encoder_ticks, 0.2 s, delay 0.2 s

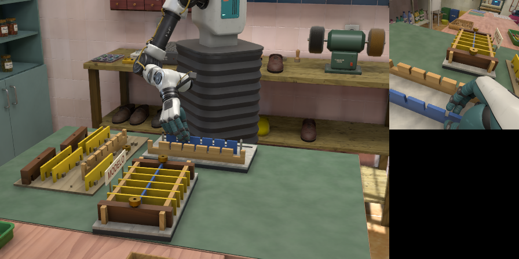R joints -5 31 102 15 -51 61, 474 -390 65, 33 33 -88, 75 -66 3, 13, tips 14 33 124, 23 61 126, 7 61 125, -10 40 65, -22 40 59. Torso joints 441. Base. Camera 1878 -1023 640, -85 40 -34, 43 90 0
1991,2401,3214,2223,1463,2748,13,14,33,124,23,61,126,7,61,125,-10,40,65,-22,40,59,441,0,0,2048

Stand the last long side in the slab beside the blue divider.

1989,2418,3239,2229,1441,2765,19,15,30,124,23,64,126,7,64,125,-10,40,66,-21,39,60,441,0,0,2048
